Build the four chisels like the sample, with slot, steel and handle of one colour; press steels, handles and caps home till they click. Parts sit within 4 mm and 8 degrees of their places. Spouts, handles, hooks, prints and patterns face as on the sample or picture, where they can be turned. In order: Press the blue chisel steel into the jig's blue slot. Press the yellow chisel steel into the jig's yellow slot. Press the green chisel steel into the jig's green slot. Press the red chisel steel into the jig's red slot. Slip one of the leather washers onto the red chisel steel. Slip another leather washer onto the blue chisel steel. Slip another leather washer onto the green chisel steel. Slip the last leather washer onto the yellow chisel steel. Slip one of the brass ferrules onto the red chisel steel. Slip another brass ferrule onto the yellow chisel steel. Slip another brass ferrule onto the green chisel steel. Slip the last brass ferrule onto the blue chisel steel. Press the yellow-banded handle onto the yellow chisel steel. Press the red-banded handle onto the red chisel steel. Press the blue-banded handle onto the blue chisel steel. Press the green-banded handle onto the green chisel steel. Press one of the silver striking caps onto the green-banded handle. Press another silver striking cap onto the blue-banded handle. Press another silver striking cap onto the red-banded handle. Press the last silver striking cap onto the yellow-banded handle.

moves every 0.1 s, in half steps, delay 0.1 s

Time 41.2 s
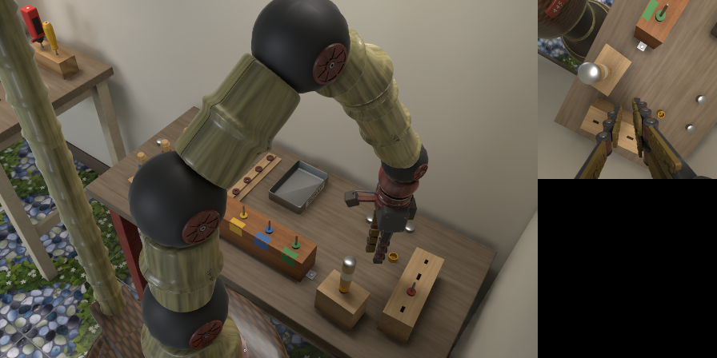C546 R567724409499600500511500599018e511575370

R557498467499536497500
R557500467499536497500
R556502469498536499500
R553506470500536500500
R541514475500530500500
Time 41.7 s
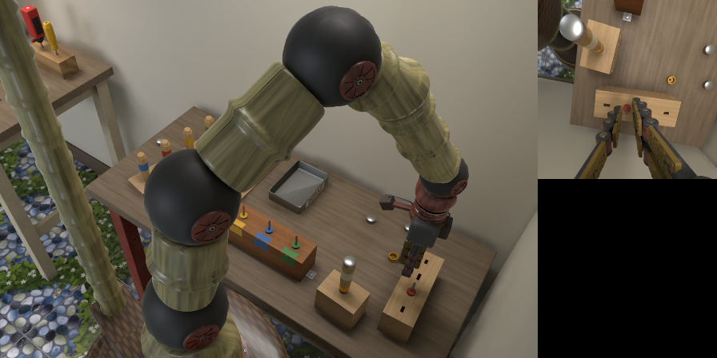C546 R582725400499600500544500590018e520578368

R528516481499524497500
R515510490499514497500
hold
hold
hold
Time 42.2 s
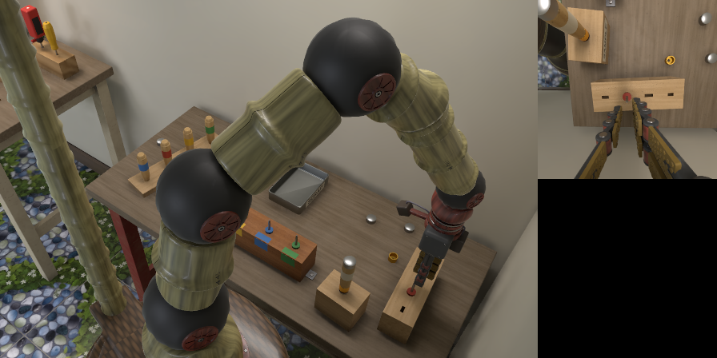C546 R586728398500600500554500584018e523580368

hold
hold
R497498501
hold
R497498501
hold
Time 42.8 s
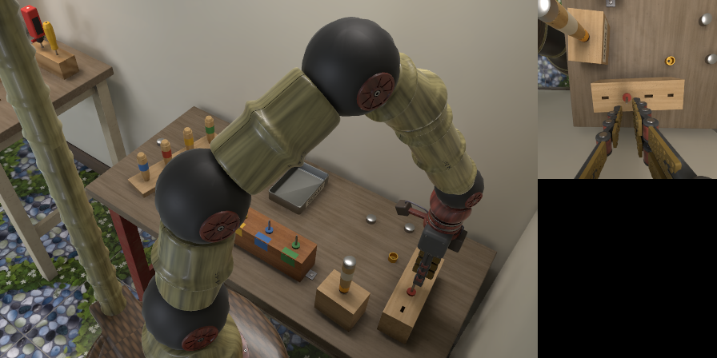C546 R586728398500600500554500584018e523580368

hold
hold
R498518499
R497540496
R497552496
R499548497
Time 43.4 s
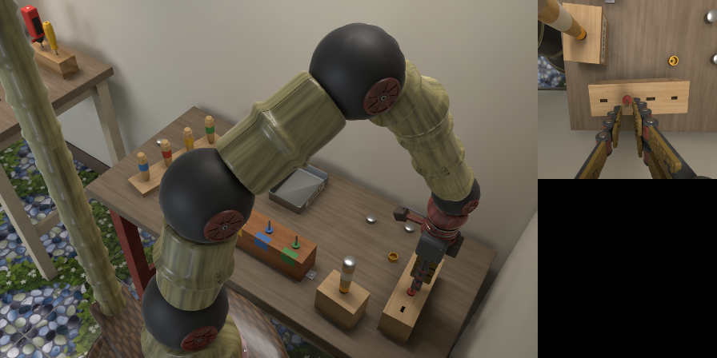C546 R586736398500600500554500584018e528584370

R496536498
R498520499
R498506499
hold
hold
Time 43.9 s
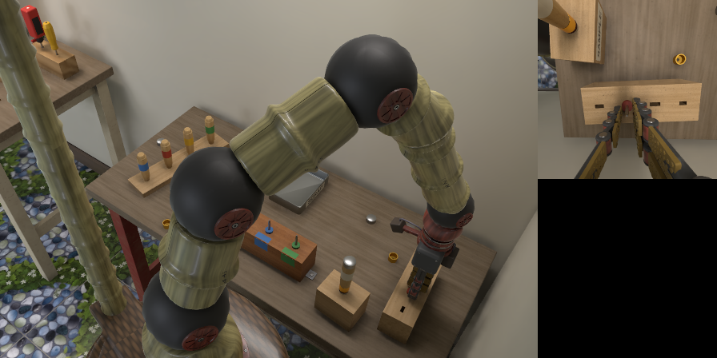C546 R586742398500600500554500584018e531587371

R498496499500500500482
hold
hold
hold
hold
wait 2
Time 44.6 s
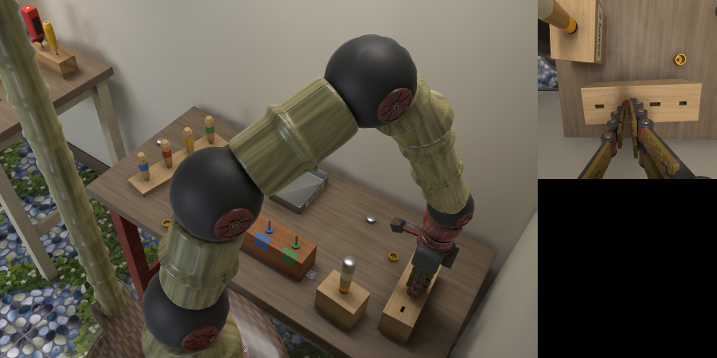C546 R586742398500600500554500584005e530587371

hold
hold
hold
hold
hold
